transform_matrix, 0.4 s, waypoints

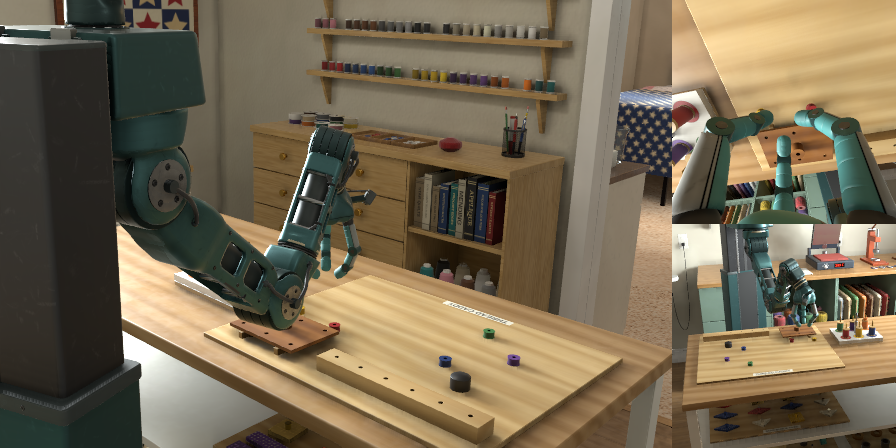R 565 -27 946, 1 0 -100, -88 -48 -1, 30, tips 0 -24 152, 20 12 152, -20 12 152. Base. Camera -633 -582 1404, 88 39 -27, 42 -91 2
matrix: 0.479 -0.878 0.010 0.565 -0.878 -0.479 -0.001 -0.027 0.006 -0.008 -1.000 0.946; gripper: 0.030; thumb: 0.000 -0.024 0.152; index: 0.020 0.012 0.152; middle: -0.020 0.012 0.152
base: 0.000 0.000 0.000

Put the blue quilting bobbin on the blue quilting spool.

matrix: 0.186 -0.982 0.004 0.523 -0.982 -0.186 -0.002 -0.167 0.002 -0.004 -1.000 0.915; thumb: 0.000 -0.023 0.152; middle: -0.021 0.012 0.152
